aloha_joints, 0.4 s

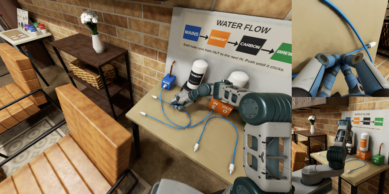R joints 33 -59 39 90 -32 25 11, 590 288 24, 9 58 -81, 78 46 42, 1, tips 0 -10 159, 11 0 160, 0 10 161, -10 0 160. Torso joints 503. Base. Camera 11 200 656, 62 32 -72, 46 -89 0
[0.573, -1.031, 0.675, 1.564, -0.566, 0.439, 0.184, 0.00, 0.000, -0.010, 0.159, 0.011, 0.000, 0.160, 0.000, 0.010, 0.161, -0.010, 0.000, 0.160, 0.503, 0.000, 0.000, 0.000]

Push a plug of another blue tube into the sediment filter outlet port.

[0.590, -1.066, 0.664, 1.591, -0.543, 0.414, 0.195, 0.00, 0.000, 0.017, 0.142, -0.026, 0.000, 0.132, 0.000, -0.029, 0.131, 0.026, 0.000, 0.132, 0.502, 0.000, 0.000, 0.001]
